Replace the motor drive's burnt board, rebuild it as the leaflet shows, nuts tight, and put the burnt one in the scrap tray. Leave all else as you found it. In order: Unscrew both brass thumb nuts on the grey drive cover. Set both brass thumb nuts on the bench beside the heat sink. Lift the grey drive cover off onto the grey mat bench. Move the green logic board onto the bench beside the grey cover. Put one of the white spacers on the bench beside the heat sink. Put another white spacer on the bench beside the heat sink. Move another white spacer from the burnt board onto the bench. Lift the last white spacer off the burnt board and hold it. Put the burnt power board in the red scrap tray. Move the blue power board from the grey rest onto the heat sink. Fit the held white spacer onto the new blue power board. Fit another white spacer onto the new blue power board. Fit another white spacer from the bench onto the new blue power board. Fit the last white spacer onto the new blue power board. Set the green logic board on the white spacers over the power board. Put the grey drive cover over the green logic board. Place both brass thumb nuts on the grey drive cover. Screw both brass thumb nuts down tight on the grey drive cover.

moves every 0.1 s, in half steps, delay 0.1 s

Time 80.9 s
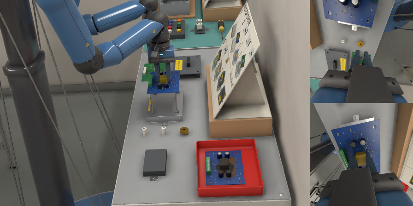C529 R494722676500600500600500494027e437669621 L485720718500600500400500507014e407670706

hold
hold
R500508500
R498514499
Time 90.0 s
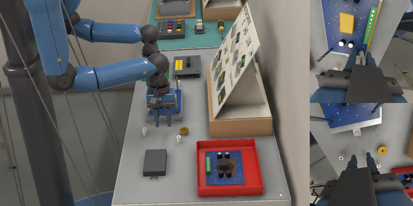C529 R492743631500600500600500494031e418673602 L484741696500600500400500506031e407670715

R541500448
R548500440
R543506449
R530516462
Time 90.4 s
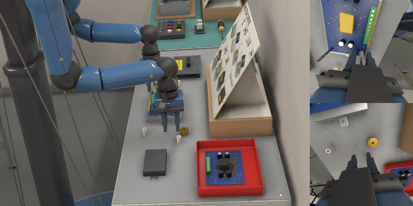C529 R500743621500600501600500494031e423673603 L484741696500600500400500506031e407670715

R515524479
R504526493
R500522500
R499516502
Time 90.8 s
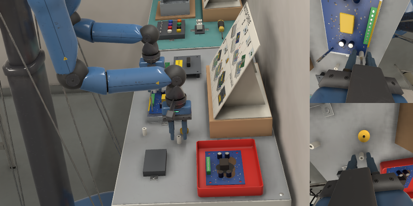C529 R504748616500600500600500494031e427673604 L484741696500600500400500506031e407670715

R500508500
hold
hold
R499500502500500500469
